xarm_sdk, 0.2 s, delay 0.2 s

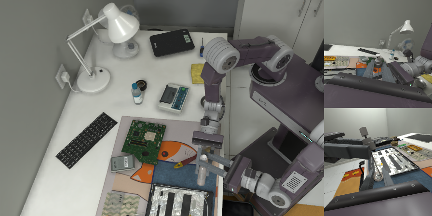R 506 -66 85, 72 59 -37, 64 -77 0, 28. L 495 -70 173, 34 -92 -18, -94 -35 0, 25. Camera 810 236 1109, -29 -50 -82, -80 59 -8
right.set_servo_cartesian([506.0, -66.0, 84.7, 179.9, -68.6, 39.6])
right.set_gripper_position(214)
left.set_servo_cartesian([495.0, -69.7, 173.0, -179.7, -79.6, -70.0])
left.set_gripper_position(191)

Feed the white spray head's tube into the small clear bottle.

right.set_servo_cartesian([505.9, -65.9, 84.5, 179.9, -68.5, 39.6])
right.set_gripper_position(170)
left.set_servo_cartesian([489.7, -60.2, 216.3, -179.7, -79.8, -70.1])
left.set_gripper_position(115)
